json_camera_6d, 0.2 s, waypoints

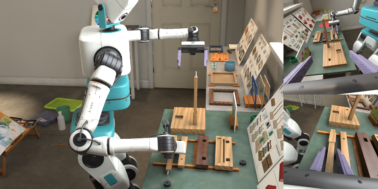R 131 238 1431, 17 23 96, 98 3 -19, 36. L 272 -155 1796, -12 80 -59, -99 -2 17, 128. Base. Camera 796, -4 -92 -38
{"right": {"position": [0.131, 0.238, 1.431], "rotation": [0.074, -0.972, 0.224, 0.982, 0.032, -0.185], "gripper": 0.036}, "left": {"position": [0.272, -0.155, 1.796], "rotation": [-0.121, -0.606, -0.786, -0.985, -0.023, 0.169], "gripper": 0.128}, "base": [0.000, 0.000, 0.000]}

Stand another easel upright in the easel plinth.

{"right": {"position": [0.131, 0.238, 1.431], "rotation": [0.074, -0.972, 0.222, 0.982, 0.032, -0.186], "gripper": 0.000}, "left": {"position": [0.272, -0.155, 1.796], "rotation": [-0.121, -0.606, -0.786, -0.985, -0.023, 0.170], "gripper": 0.128}, "base": [0.000, 0.000, 0.000]}
